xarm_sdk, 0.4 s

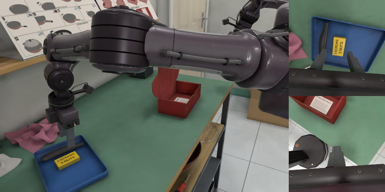R 427 -297 177, 21 39 -90, 80 -60 -8, 0. L 541 479 94, 10 5 -99, -99 9 -9, 51. Base. Camera -52 694 512, 65 -61 -44, -70 -71 -5
right.set_servo_cartesian([427.0, -297.4, 176.6, -175.1, -25.9, 50.9])
right.set_gripper_position(0)
left.set_servo_cartesian([540.8, 478.7, 93.8, -174.7, 3.6, -94.8])
left.set_gripper_position(395)
base.move(0.0, 0.0, 0.0)

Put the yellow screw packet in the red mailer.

right.set_servo_cartesian([427.2, -296.6, 176.8, -175.1, -25.9, 50.9])
right.set_gripper_position(12)
left.set_servo_cartesian([542.5, 502.2, 72.2, -174.4, 4.1, -96.1])
